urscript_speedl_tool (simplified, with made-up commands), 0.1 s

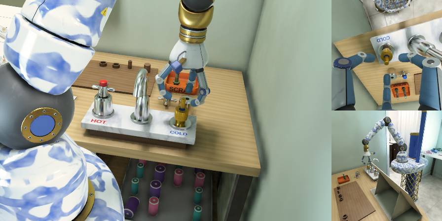R 84 395 722, 0 100 1, -62 0 78, 59, tips 0 -37 139, 33 18 139, -32 19 139. Base. Camera 1372, 5 52 85, 100 -10 0

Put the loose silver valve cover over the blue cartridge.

speedl(in_tool([-0.050, 0.035, -0.041, -0.01, -0.01, -0.22]), a=5)
rq_move(148)
set_thumb([0.000, 0.000, 0.000])
set_index([0.000, 0.000, 0.000])
set_middle([0.000, 0.000, 0.000])
set_base([0.000, 0.000, 0.00])
